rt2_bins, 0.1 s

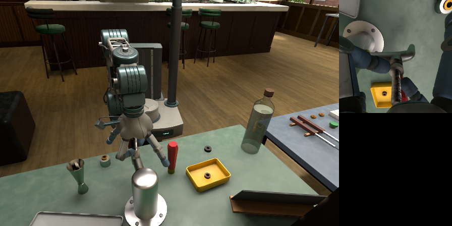R 489 -60 1076, 0 0 -100, -82 57 0, 28, tips 0 -24 127, 110 0 149, 0 23 127, -109 0 149. Base. Camera 987 -54 1556, -82 16 -55, 17 98 4

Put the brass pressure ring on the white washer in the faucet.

0 128 128 132 128 128 128 206 128 128 128 130 128 126 128 128 128 127 128 127 128 128 128
